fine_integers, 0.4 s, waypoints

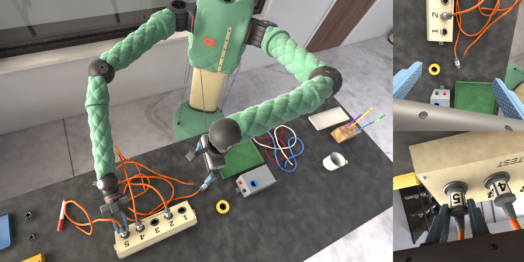R 1151 -231 944, 78 55 -28, -58 81 -2, 27. L 924 37 1274, 6 -13 -99, -91 -42 0, 110. Camera 1223 -14 1986, -51 0 -86, -18 98 11
115119,-23117,94414,-5871,17850,4068,2747,92400,3659,127418,25777,-16424,1848,11000

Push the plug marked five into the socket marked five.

115872,-22343,93050,-5912,17990,4024,0,92475,3637,127385,25768,-16433,1847,11000
